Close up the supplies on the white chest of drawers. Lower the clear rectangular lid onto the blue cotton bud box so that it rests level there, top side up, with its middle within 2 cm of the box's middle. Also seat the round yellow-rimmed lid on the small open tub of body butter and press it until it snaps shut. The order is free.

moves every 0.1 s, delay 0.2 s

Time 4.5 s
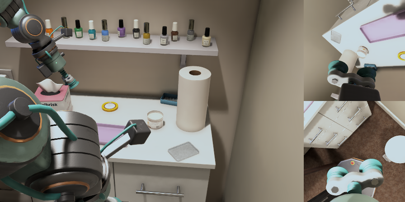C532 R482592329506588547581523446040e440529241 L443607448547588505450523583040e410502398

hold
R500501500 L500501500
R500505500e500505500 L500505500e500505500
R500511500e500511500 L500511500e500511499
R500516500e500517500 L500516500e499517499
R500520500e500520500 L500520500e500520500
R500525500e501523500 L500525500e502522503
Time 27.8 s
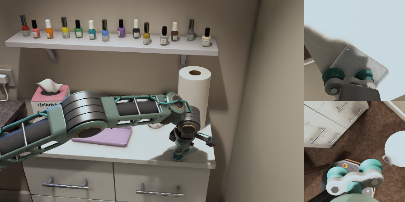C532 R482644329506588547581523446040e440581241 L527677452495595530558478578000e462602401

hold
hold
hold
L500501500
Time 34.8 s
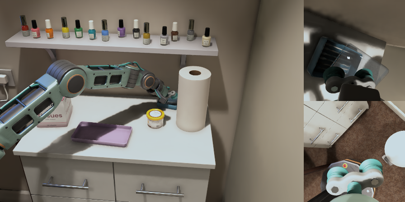C532 R482644329506588547581523446040e440581241 L523667526558571540580440492000e439604452

L499496500
L500494501499500501500
L498494502498499503500
L494496502498499506500
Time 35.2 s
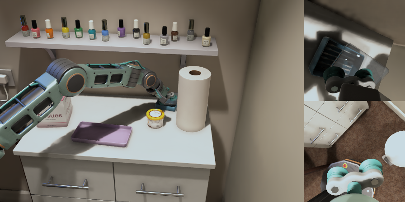C532 R482644329506588547581523446040e440581241 L521667524553576539583445495000e440603451

L490499501497498508500
L489500501496498509500
L489500502496498509500
L489500502496498509500
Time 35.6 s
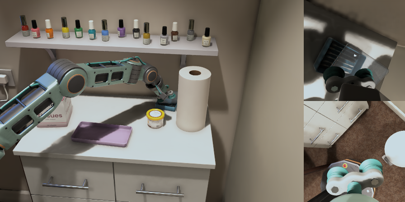C532 R482644329506588547581523446040e440581241 L519666525545581536588452498000e440603451

L490501501496498508500
L494500501498499505500
hold
L500500500500500500500
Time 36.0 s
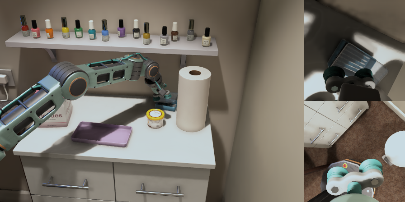C532 R482644329506588547581523446040e440581241 L514666525533589532593464504000e441606452

hold
hold
hold
hold
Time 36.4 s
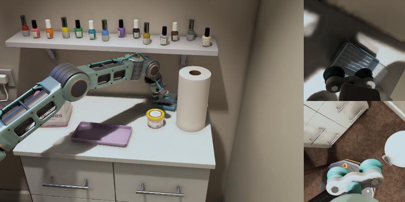C532 R482644329506588547581523446040e440581241 L514666525531590531594467504000e441607452

L501503500
L502507499
L502510499
L502509500
L501507501
L501505502
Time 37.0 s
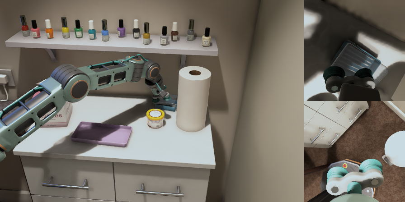C532 R482644329506588547581523446040e440581241 L514669525531590531594467504000e442609452

L502502504
L502501505
L502501503
L503500501
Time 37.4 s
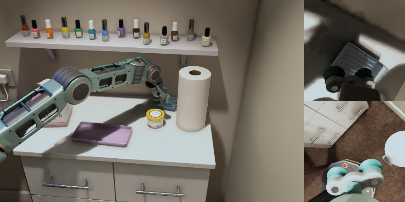C532 R482644329506588547581523446040e440581241 L515670526531590531594466504000e442612453

L504499500
L504500499
L503501500499500500500
L502501500499500501500
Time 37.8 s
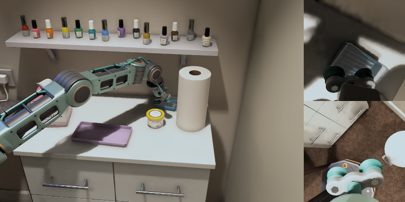C532 R482644329506588547581523446040e440581241 L516670526531590531594466504000e443613453

L501502501499500502500
L501502501498500503530
hold
hold
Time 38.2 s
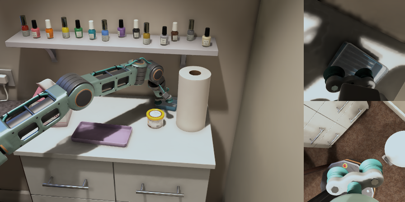C532 R482644329506588547581523446040e440581241 L517671526529591529595469505000e444617454

hold
hold
hold
hold
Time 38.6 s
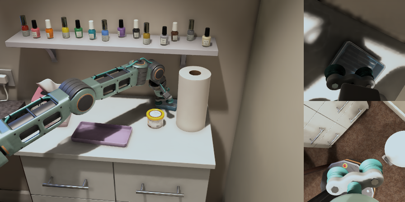C532 R482644329506588547581523446040e440581241 L517671526527592528595470506040e444621455

hold
L501500500501500499500
L501498500504500496500
L501494499508500492500
L499489498510500490500
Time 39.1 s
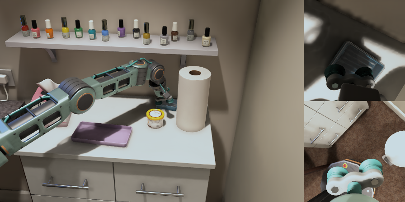C532 R482644329506588547581523446040e440581241 L517671526528591529595469505040e444620455

L497486497510500490500
L496485496510500490500
L495485495510500491500
L496490497506500495500
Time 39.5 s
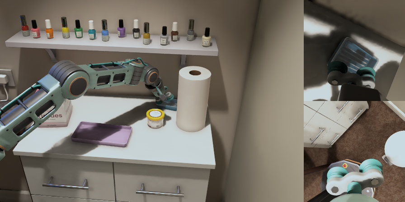C532 R482644329506588547581523446040e440581241 L516667525540582541590456500040e442604449

L499496499502500498500
hold
hold
L498499498
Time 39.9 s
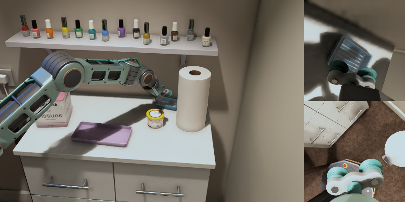C532 R482644329506588547581523446040e440581241 L515663524546575547586450496040e440596446

L497497495
L497493491499500501500
L496489486498500502500
L493484478497500503500e497479482
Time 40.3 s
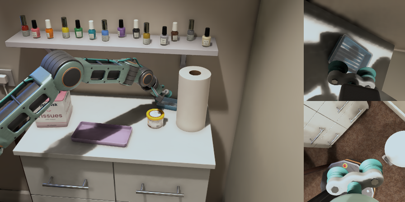C532 R482644329506588547581523446040e440581241 L514662523546576547587450497040e439593445

L491481470497500503500e495474478
L490478468496500504500
L489476471496500504500
L489477477496500504500
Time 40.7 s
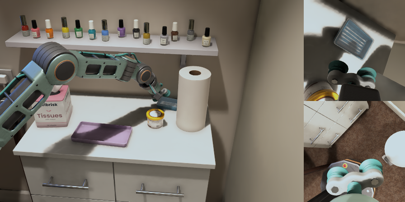C532 R482644329506588547581523446040e440581241 L511656513543579544588453498040e438586439

L491480483496500503500
L494486489
L496492493499500502500
L498497496
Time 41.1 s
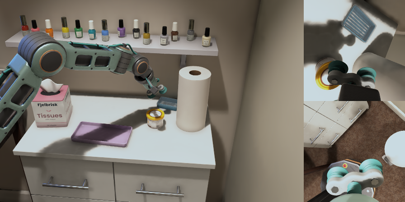C532 R482644329506588547581523446040e440581241 L507646504539583539590457501040e432575431

hold
hold
hold
hold
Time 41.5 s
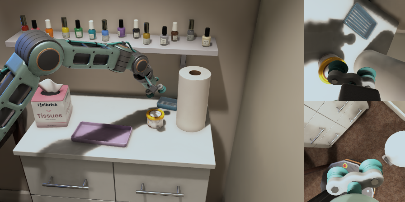C532 R482644329506588547581523446040e440581241 L507646503538584539591458501040e432575430

hold
hold
hold
hold
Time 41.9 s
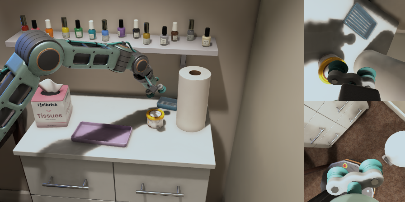C532 R482644329506588547581523446040e440581241 L507646503538584539591458501040e432575430

hold
hold
hold
hold
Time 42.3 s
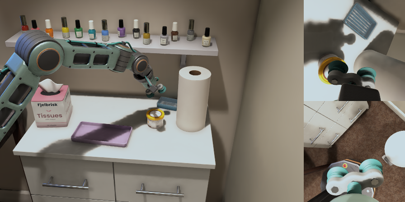C532 R482644329506588547581523446040e440581241 L507646503538584539591458501040e432575430

done
